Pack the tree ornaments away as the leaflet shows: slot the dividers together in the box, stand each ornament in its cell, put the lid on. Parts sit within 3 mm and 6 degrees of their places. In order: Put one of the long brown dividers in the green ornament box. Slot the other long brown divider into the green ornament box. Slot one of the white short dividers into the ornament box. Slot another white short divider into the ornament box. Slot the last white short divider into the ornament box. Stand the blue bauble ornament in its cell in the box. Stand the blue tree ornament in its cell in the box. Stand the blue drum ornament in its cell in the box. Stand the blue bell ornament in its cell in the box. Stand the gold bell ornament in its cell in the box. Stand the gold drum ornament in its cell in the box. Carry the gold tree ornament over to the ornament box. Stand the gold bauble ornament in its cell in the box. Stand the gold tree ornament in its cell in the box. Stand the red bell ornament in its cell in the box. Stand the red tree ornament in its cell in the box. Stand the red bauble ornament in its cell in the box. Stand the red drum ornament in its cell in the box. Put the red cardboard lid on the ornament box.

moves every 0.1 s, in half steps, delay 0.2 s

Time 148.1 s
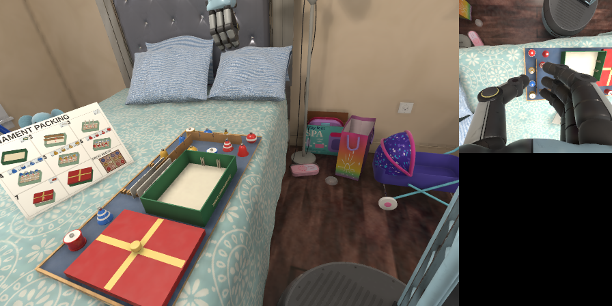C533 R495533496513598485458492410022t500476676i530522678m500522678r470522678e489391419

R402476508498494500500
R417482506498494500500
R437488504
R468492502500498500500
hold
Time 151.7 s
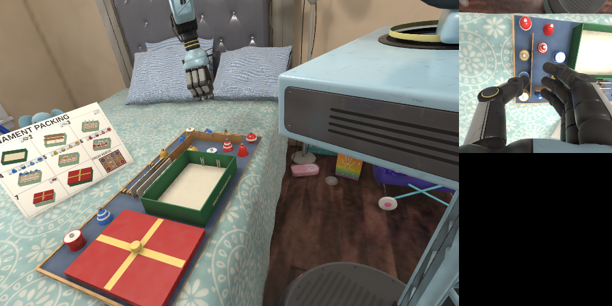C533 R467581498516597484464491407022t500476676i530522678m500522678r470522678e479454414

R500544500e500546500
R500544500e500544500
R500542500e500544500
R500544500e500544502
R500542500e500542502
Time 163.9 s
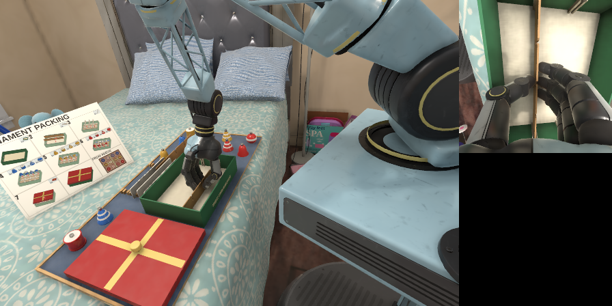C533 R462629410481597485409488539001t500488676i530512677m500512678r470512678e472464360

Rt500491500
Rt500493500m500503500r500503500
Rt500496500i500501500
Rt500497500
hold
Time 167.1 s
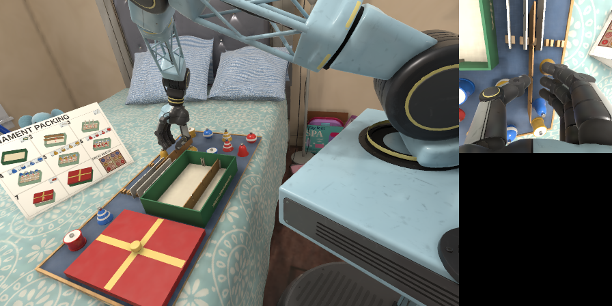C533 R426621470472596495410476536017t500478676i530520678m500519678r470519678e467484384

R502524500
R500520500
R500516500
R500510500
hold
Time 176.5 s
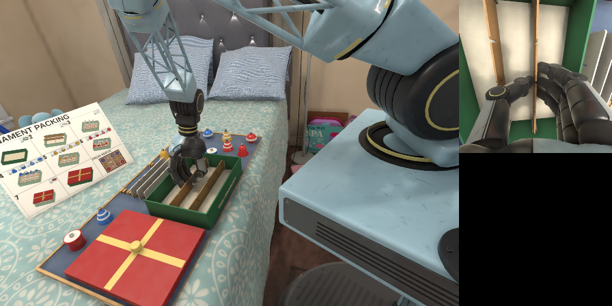C533 R450628414483598491409488539000t500487676i530510678m500511679r470511678e469467352

Rt500493499i500506499m500507499r500506499
Rt500490499i500509500m500510500r500510500
Rt500492500i500508500r500508501
Rr500504501
hold
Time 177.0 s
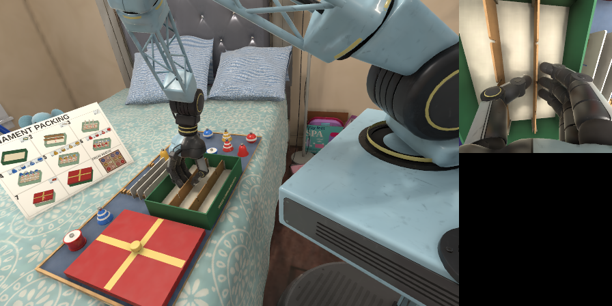C533 R450628414483598491409488539015t500480675i530518678m500519678r470519677e469467352

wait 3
R500498500
R500492500
R500474500
R500454500
R496430501
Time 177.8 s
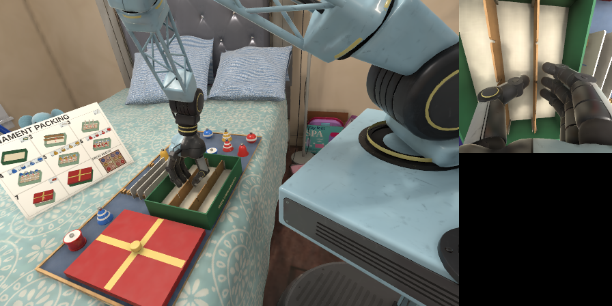C533 R450627414483598491409488539021t500476676i530521678m500521679r470521678e469467352

R485420506
R458440515
R433470524
R431492524
R447498518
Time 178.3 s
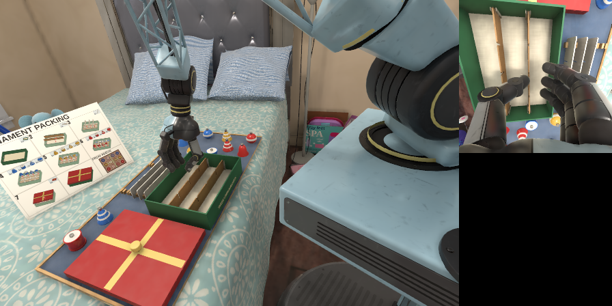C533 R446610416482598491409487539021t500476676i530521678m500521679r470521678e476457346

R471498508
hold
R500500500
hold
Ri500501501r500501500
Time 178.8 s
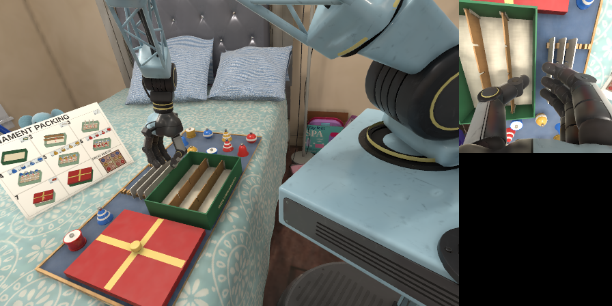C533 R434609420483598491409488539021t500476676i530521678m500521679r470521678e472462346

Rt500490504i500516505m500510503r500514504
Rt500471507i500551505m500532506r500547505
Rt500444503i500580491m500548503r500577493
Rt500442497i500579478m500556496r500582477
Rt500460494i500545481m500540493r500556475
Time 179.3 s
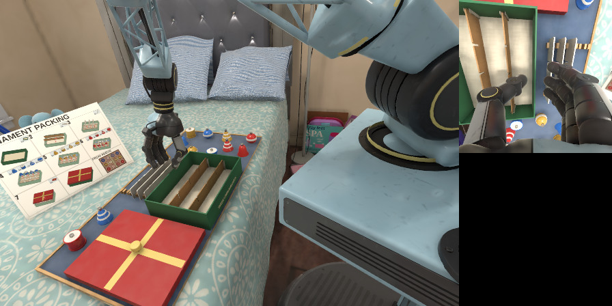C533 R434609420483598491409488539043t500467680i530541684m500534682r470539683e472462346

Ri500517489r500527483
Rt500489496i500512490m500507498r500511491
hold
Rt500498499i500508494m500498500
R494500503t500504500m500494500
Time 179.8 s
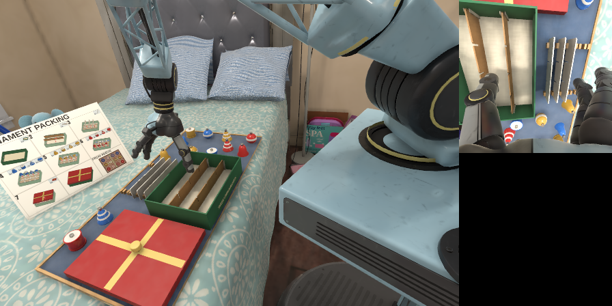C533 R434609420483598491409488539152t500411677i530617663m500590678r470622659e472462346

R485502506498500498500t500508500m500491500
R481502506t500510500m500490500
R481500506t500510499m500490499
R483500506t500509499m500490499
R481502508500498500500t500507499m500490499
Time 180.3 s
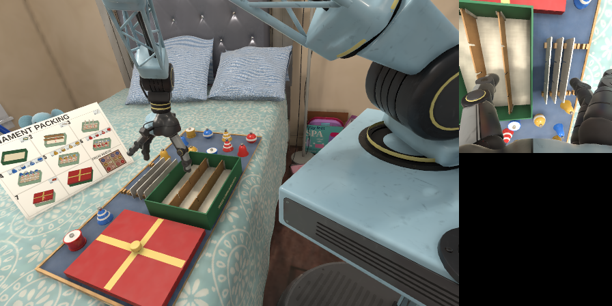C533 R432610421484598490409489540141t500416677i530625657m500580679r470625657e471464347

R481502506t500506500m500490500
R483500506498500500500t500507500m500490501
R483500506498500498500t500508500m500489501
R483502508t500508500m500489500
R481502506t500508500m500489500
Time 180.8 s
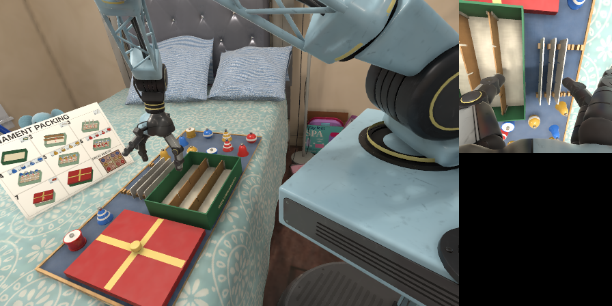C533 R427610422485598490408490539113t500427676i530625657m500564678r470625657e469467347

R483502506t500509500m500489500
R483502508498498500500t500509500m500489500
R483502508t500509500m500488500
R483502508t500509500m500488500
R481500504t500509500m500488500
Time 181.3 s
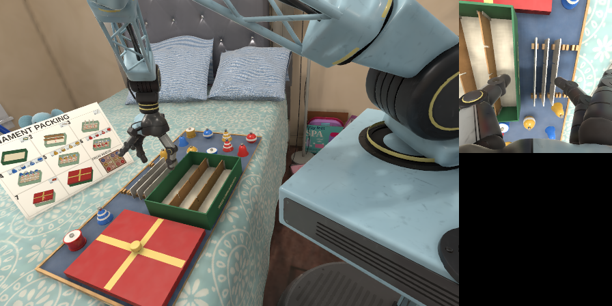C533 R422610424486598489408491538085t500439676i530625657m500547678r470625657e467471348

R481500504498500500500t500509500m500489500
R481500506t500510500m500489500
R483502508500498498500t500511500m500489500
R483502506t500512500m500488500
R483502506498500500500t500512500m500494500
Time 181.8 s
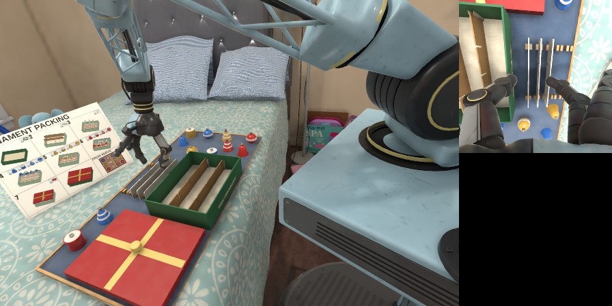C533 R417611426487598488408492538055t500452676i530625657m500530678r470625657e465474350

R481500508498500500500t500512500m500494500
R483502508t500512500
R483502506t500512500
R483502506498500500500t500512500
R481500506t500505498i500499501m500493497r500498502
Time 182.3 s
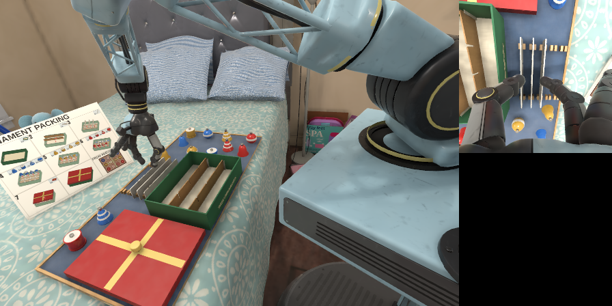C533 R412611427488598487407494537026t500469676i530625657m500518678r470625657e463478351

R481502506500498500500t500502500i500500499m500500499r500500501
R483500506500498500500t500503500m500501500
R483502506t500505499i500499500m500495499r500498502
R485502506498500500500t500510496i500498502m500486494r500495504
R490500503t500501500i500505496m500502501r500501499
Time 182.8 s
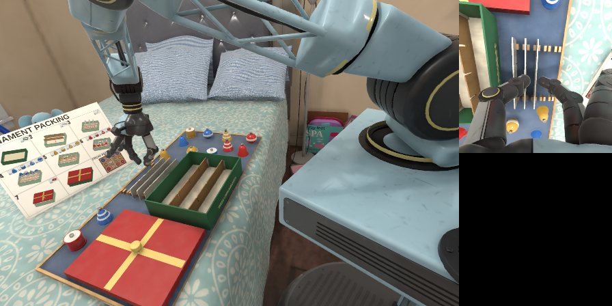C533 R407612429489598486407495536014t500478676i530622660m500515677r470625657e461481353

R498498502500500500500i500505496
R500498500i500505496
R500500500i500503497
hold
hold
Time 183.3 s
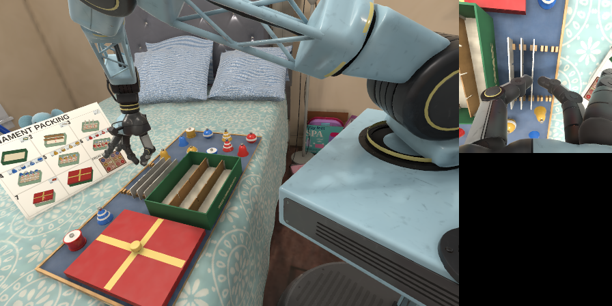C533 R405612430489598485407495537010t500482675i530623658m500515678r470624657e460483354

Ri500504497
hold
R500502500i500502498
R500518500
R502536500
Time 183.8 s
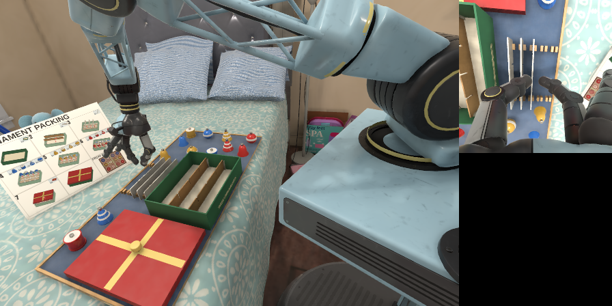C533 R405612430489598485407495537012t500481676i530625657m500516678r470624657e460483354

R502548498e491522511
R502550498e491524511
R500540500e491522507
R500530498e493518505
R500520498e496512503
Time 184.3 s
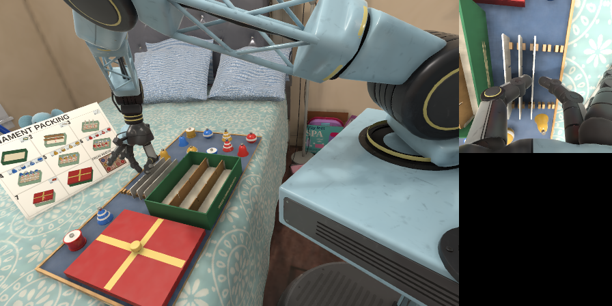C533 R405622430489598485407496537012t500481676i530625657m500516678r470624657e458488356

R500516500e496512503
Re498506502
hold
R502500500
hold
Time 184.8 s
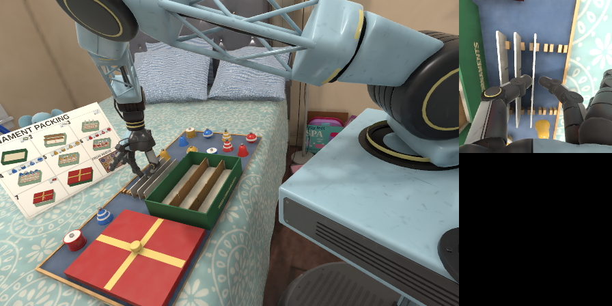C533 R405627429489598485407495536012t500481676i530625657m500516678r470624657e457492357

R500500500500500498500
hold
hold
Rt500503500m500497500
Rt500504500m500495500
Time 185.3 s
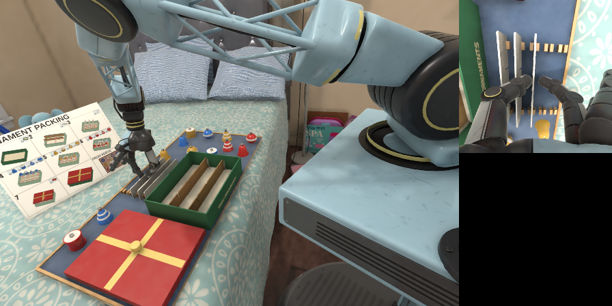C533 R405627429490598486407496536012t500481676i530625657m500516678r470624657e457492357

Rt500505500m500495500
Rt500505500m500495500
Rt500505500m500495500
Rt500505500m500495500
R500492500t500506497i500497502m500490495r500498502
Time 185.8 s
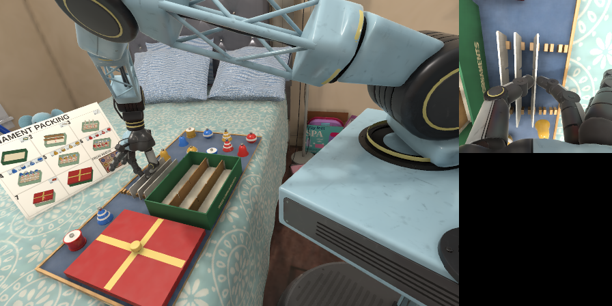C533 R405627429490598486407496536001t500486676i530625657m500511678r470624657e457492357

R500478500t500512494i500493506m500480489r500495505
R500456500t500518490i500493506m500471483r500493506
R500432500i500492506m500473484r500492506
R500424500500494500500t500518491i500492506m500472484r500492506
R502430500500484500500i500492506r500492506
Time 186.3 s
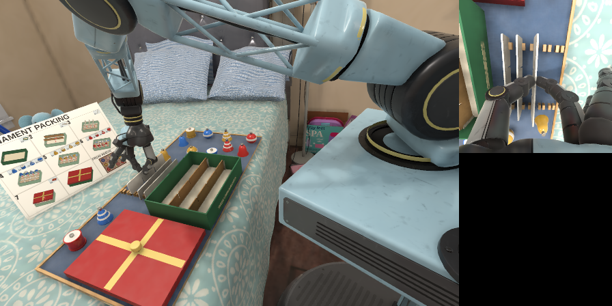C533 R405620429490598486407496536000t500488675i530618662m500508677r470619662e458489356

R508446499500474500500i500492505r500492505
R519464494502468500500i500492505r500492505e518466502
R533482490502464500500i500492505r500492505
R544494485500464502500i500492505r500492505
R551500482500464500500
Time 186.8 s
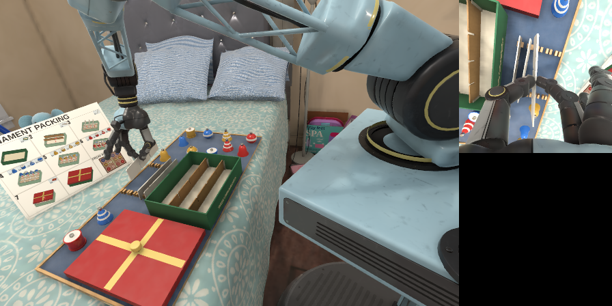C533 R408606428492599485401495516000t500489675i530606671m500508677r470606671e463478354

R553500482502464500500
R551500482502464500500
R551500482500464500500
R551502482500464500500
R551502482502464500500
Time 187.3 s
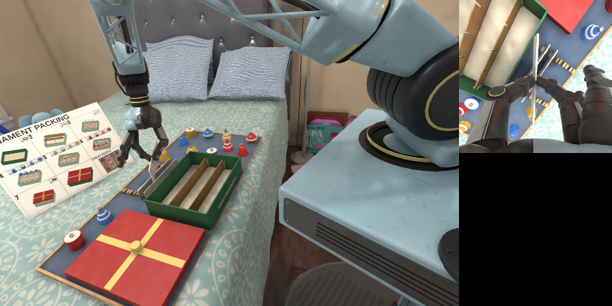C533 R422605424496599484402493482000t500489675i530599675m500508677r470600675e468470353

R551500482500464502500
R551500482500466502500
R550502484500466500500
R551500482500464500500
R551500482500464500500e523470507
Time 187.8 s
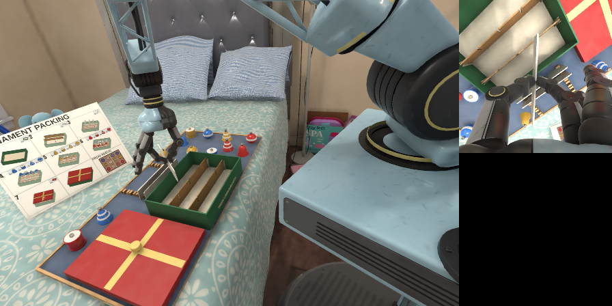C533 R436606419500599484414492450000t500489675i530599675m500508677r470599675e473462353

R551500482500464502500
R550502484500464502500
R551502482500464500500
R551500482500466500500
R551500482500466502500
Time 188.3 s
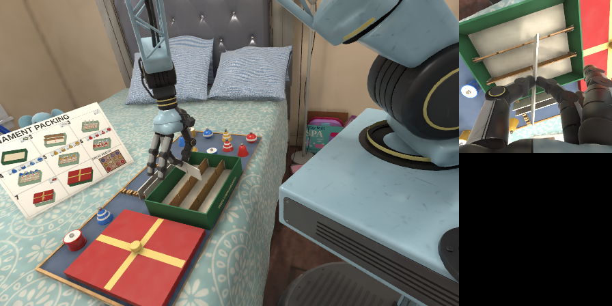C533 R449607414504599485436490424000t500489675i530599675m500508677r470599675e480454354

R546500486500468502500
R536500488500474500500
R523500493500484500500
hold
hold
